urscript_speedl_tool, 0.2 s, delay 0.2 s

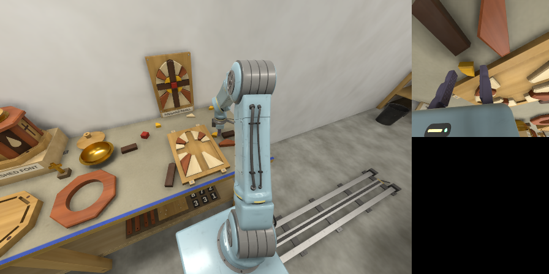R 75 560 592, 0 100 0, -2 0 -100, 45. Base. Head -22 45. Camera 1456, 0 71 71, 100 0 0

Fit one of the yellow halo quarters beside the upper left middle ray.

speedl(in_tool([0.004, -0.002, 0.002, 0.01, 0.00, -0.03]), a=5)
rq_move(97)
set_base([0.000, 0.000, 0.00])
set_head([0.00, 0.00])
